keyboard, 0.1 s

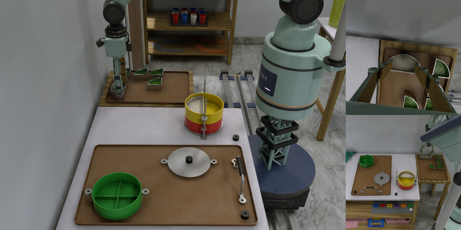R -233 818 1357, 0 100 0, 4 0 100, 90. Base. Camera 867, 0 59 81, 100 0 0

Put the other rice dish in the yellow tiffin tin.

> d3 r13 s2 q1 x1
